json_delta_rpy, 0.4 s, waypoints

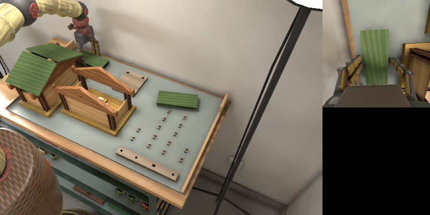R 708 412 49, 0 0 -100, -96 -27 0, 94. Base. Camera 124 -641 1025, 47 43 -77, 68 -73 0

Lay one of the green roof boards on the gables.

{"arm": {"position": {"x": 0.6, "y": 0.5, "z": -0.3}, "rotation": {"roll": -0.1, "pitch": 0.1, "yaw": 0.0}, "grip": 0.41}, "base": {"forward": 0.1, "left": 0.0, "turn_left": 0.0}}
